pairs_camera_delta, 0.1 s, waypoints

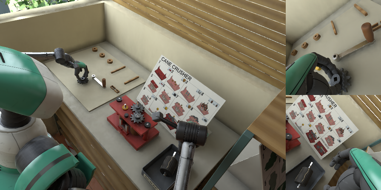R 140 171 698, -10 73 68, 52 -55 66, 44, tips 15 17 124, 23 76 126, 6 77 126, -10 40 66, -21 39 59. L -372 -105 1239, -9 74 67, -60 49 -62, 19, tips 15 -31 124, 24 -66 125, 7 -63 124, -10 -43 57, -22 -42 52. Base. Camera 846, 9 -72 -68

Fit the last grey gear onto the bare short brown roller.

R: position x=+0 y=+1 z=-1 grip=+1 thumb thumb_x=+0 thumb_y=-2 thumb_z=+0 middle middle_x=+0 middle_y=+0 middle_z=+0 ring ring_x=+0 ring_y=+0 ring_z=+0 little little_x=+0 little_y=+0 little_z=-1 | L: position x=+2 y=-15 z=-15 rotation rx=+0.0 ry=+0.1 rz=+0.0 grip=-16 thumb thumb_x=+1 thumb_y=-16 thumb_z=-5 index index_x=-1 index_y=+8 index_z=-2 middle middle_x=-1 middle_y=+9 middle_z=-4 ring ring_x=+0 ring_y=+0 ring_z=-1 little little_x=+0 little_y=+0 little_z=+0 | base forward=+0 left=+0 turn_left=+0.0
